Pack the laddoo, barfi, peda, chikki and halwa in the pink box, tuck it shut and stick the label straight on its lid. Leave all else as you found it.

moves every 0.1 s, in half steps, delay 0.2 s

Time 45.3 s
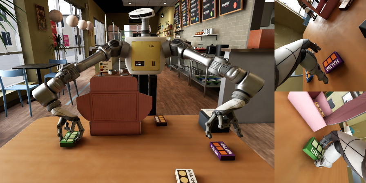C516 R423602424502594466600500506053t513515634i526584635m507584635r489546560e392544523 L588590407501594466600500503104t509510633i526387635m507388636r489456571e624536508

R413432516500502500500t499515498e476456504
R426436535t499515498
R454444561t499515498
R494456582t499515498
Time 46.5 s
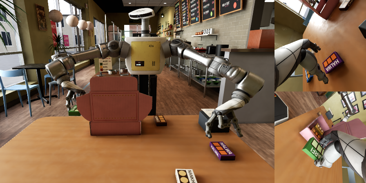C516 R429582459500594466600501503053t513515634i526584636m507584635r489546560e369530552 L588590407501594466600500503104t509510633i526387635m507388636r489456571e623536507

R610492519t499515498i499494499
R606488496t499515498
R601486474t499515498
R580492467t499515498
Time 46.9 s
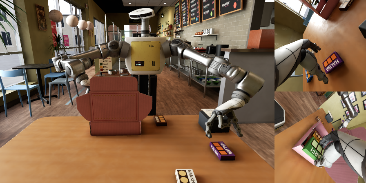C516 R451581462500594466600501502053t513515634i525584635m507584635r489546560e373535546 L588590407501594466600500503104t509510633i526387635m507388636r489456571e623536507

R553502472t499515498
R525508485t499515498
R507510496t499515498
R500508502t499515498
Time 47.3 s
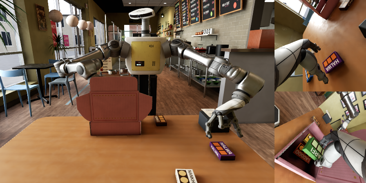C516 R463582456500594467600501503053t513515634i525584635m507584635r489546560e380540536 L589590407501594466600500503104t509510633i526387635m507388636r489456571e624536508

Rt499515498
Rt499515498
R500498502500502500500t499515498
Rt499515498
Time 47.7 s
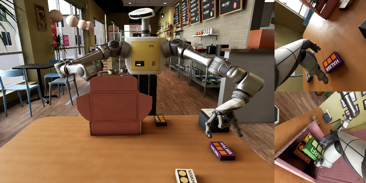C516 R463583456501594466600500503053t513515634i525584635m507584635r489546560e381541536 L589590407501594466600500503104t509510633i526387635m507388636r489456571e624536508

Rt499515498
Rt499515498
R500510502t499515498
R502532501500498500500t499515498
R502554501t499515498
